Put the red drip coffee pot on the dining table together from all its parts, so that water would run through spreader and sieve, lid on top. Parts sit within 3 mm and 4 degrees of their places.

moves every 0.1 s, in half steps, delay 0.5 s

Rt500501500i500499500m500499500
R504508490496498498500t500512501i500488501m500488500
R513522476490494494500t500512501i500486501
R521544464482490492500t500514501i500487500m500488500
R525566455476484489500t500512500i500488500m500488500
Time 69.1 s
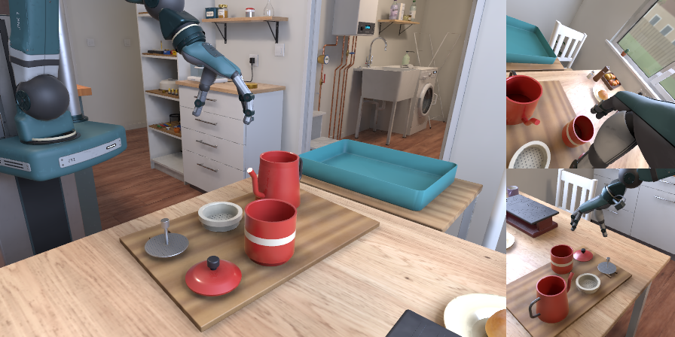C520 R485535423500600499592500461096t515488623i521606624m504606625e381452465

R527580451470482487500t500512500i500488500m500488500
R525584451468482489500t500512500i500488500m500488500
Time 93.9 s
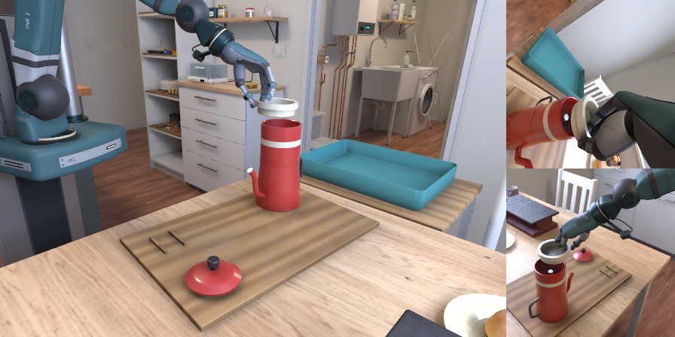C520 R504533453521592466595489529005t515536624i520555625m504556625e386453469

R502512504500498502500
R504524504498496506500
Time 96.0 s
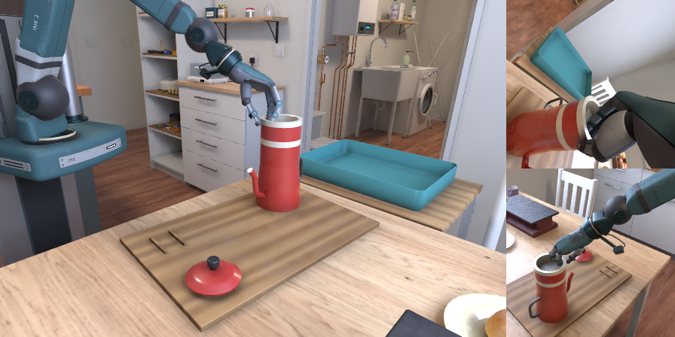C520 R507544455520592466594491532012t514532624i520558625m503558625e393455468

R496458488502504500500t500494500i501506500m501506500
R491468468502510500500
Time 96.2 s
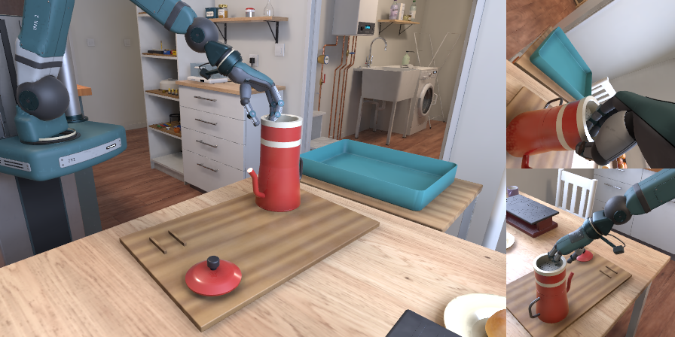C520 R507544455520592466594491532023t514527624i520565625m503565625e393455468

R489484452506516500500
R485500440514526498500
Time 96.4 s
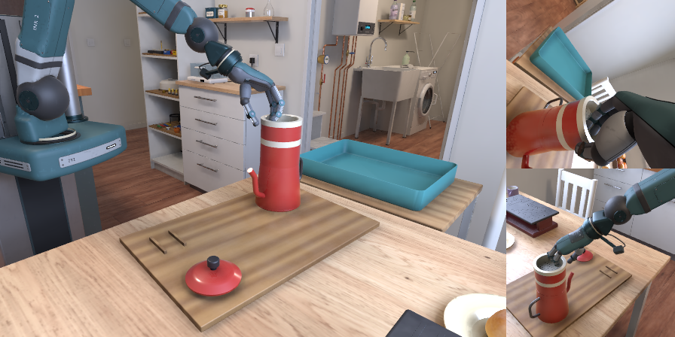C520 R507544455520592466594491532024t515527624i521566625m503566625e393455468

R481510434518532498500
R481516432518534496500
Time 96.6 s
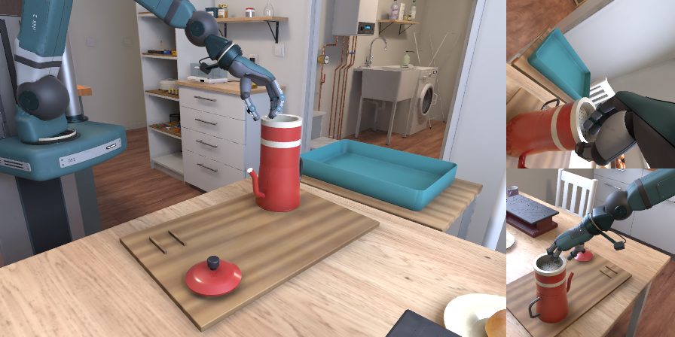C520 R506539454520592466595491531026t515526624i521568625m504568625e390454469

R483520432518534496500
R482522430518534496500
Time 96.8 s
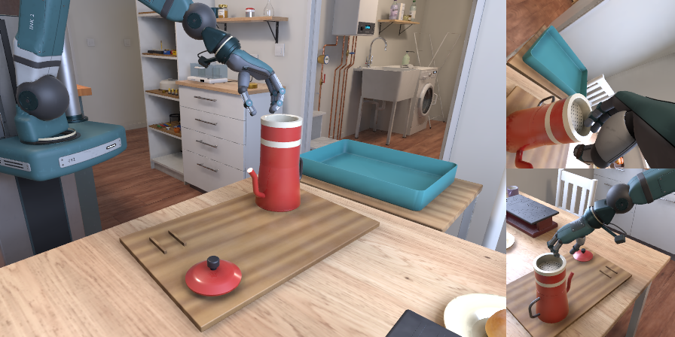C520 R506537451519592466596490528034t515523624i521571625m504571625e389454468

R481524432518534494500
R481526432518534494500
